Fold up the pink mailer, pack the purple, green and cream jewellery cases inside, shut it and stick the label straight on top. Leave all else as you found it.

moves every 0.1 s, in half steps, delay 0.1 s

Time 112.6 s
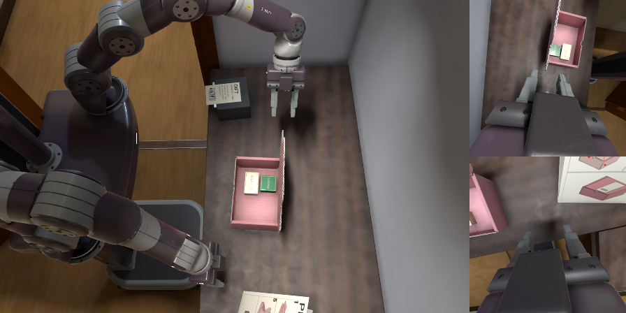C565 R473754290524597498492500400062e427636297 L518726389496585447400500507040e463640409

hold
B504500503
B516499511
B531497521
B541496528
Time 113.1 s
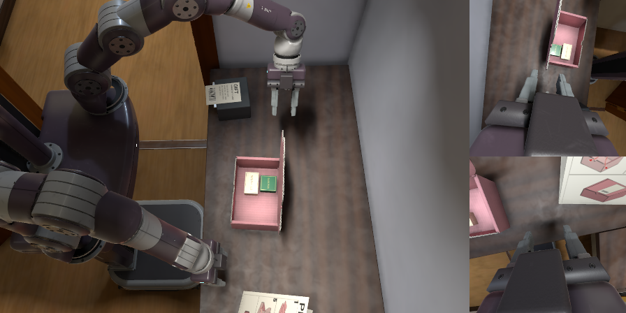C565 R475753291525597499493500400062e430636298 L518725390497585447400500506040e465640410

B543496529
B537497524
B523498515
hold
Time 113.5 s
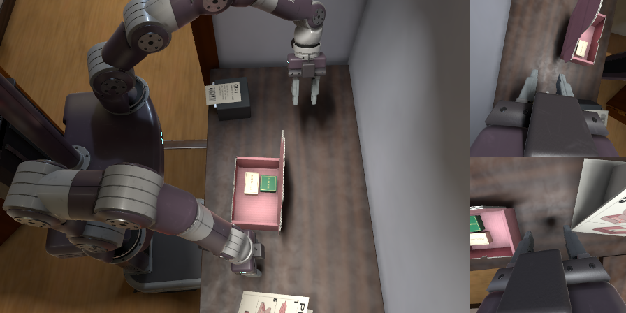C565 R499754297524597501501500400062e450636300 L535727399500585447400499498040e477640415

hold
hold
hold
hold
